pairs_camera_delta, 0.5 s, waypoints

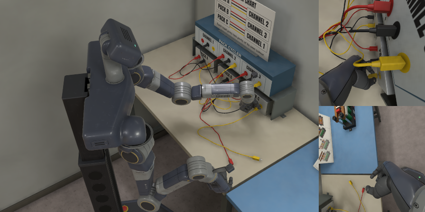R 273 268 1490, 47 -25 85, 29 95 11, 13, tips 15 27 124, 15 67 125, 6 43 74, -10 41 66, -22 39 60. L 494 5 1936, 74 45 49, 55 1 -83, 1, tips 13 -36 124, 16 -59 126, 7 -45 64, -10 -43 57, -22 -41 53. Base. Camera 2266, -6 -72 -69

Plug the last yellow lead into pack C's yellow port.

R: position x=+0 y=+0 z=+0 grip=+1 thumb thumb_x=+0 thumb_y=+0 thumb_z=+0 index index_x=+0 index_y=+0 index_z=+0 middle middle_x=+0 middle_y=+0 middle_z=+0 ring ring_x=+0 ring_y=+0 ring_z=+0 little little_x=+0 little_y=+0 little_z=+0 | L: position x=+11 y=-7 z=+1 rotation rx=-0.9 ry=-8.4 rz=-5.8 grip=-1 thumb thumb_x=+5 thumb_y=-25 thumb_z=-11 index index_x=+5 index_y=+26 index_z=-12 middle middle_x=+0 middle_y=+0 middle_z=-1 ring ring_x=+0 ring_y=+0 ring_z=+0 little little_x=+0 little_y=-1 little_z=-2 | base forward=+0 left=-1 turn_left=+0.0
